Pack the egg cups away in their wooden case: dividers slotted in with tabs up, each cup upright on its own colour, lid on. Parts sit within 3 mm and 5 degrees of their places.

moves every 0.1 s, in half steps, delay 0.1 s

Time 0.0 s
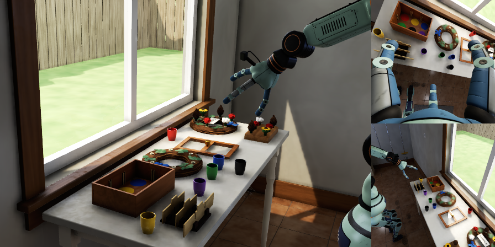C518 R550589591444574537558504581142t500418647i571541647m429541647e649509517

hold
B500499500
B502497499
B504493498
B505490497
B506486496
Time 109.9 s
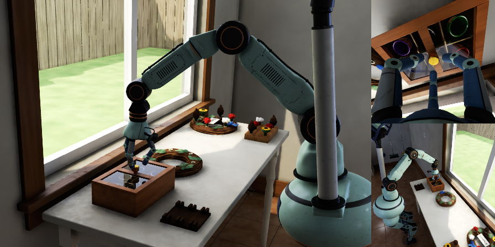C518 R467650599498600498403497477047t500469646i527516646m473516646e541541590

R546410493
R574414488
R588434486
R574456488
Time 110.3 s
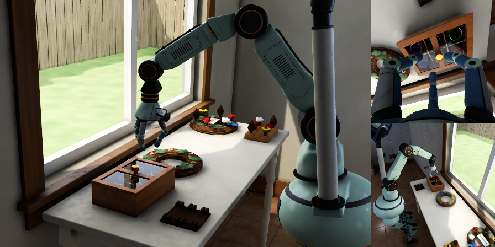C518 R481631597497600498403497477050t500467646i529517646m471517646e558526588

R552472492
R529486496
R514492498
R506496499
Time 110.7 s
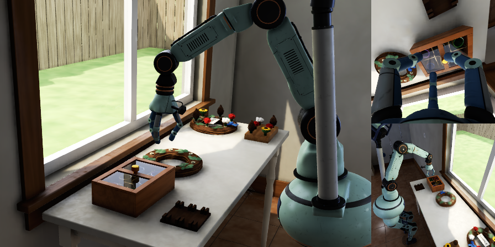C518 R489627596497600498403497477050t500467646i529517646m471517646e566521587

hold
hold
hold
hold
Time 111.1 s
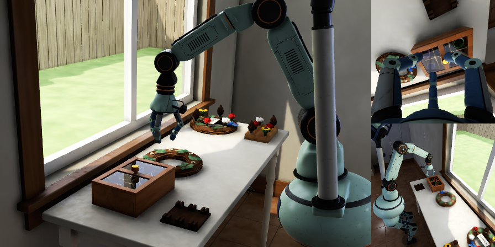C518 R489627596498600498403497477050t500467646i529517646m471517646e566521587

hold
hold
hold
hold
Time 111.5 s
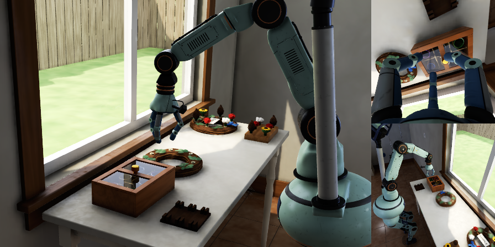C518 R489627596498600498403497477050t500467646i529517646m471517646e566521587

done
